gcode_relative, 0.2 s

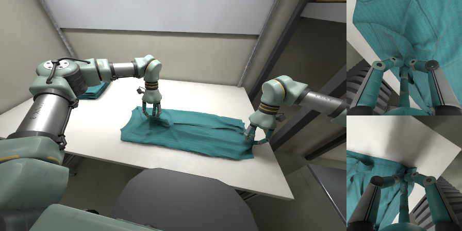R 460 -280 54, -28 0 -96, -94 17 28, 1, tips 0 -9 143, 8 4 143, -7 3 142. L 504 198 79, -24 0 -97, 97 8 -24, 2, tips 0 10 143, 7 -4 142, -8 -4 143. Base. Camera 107 15 501, 70 14 -70, 19 -98 0

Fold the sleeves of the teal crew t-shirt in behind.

T1 G91 G1 X8.6 Y-1.0 Z-9.5 A-0.3 B1.2 C0.0 S24.8
T2 G91 G1 X7.3 Y-0.8 Z-15.6 A0.1 B3.9 C0.0 S22.9
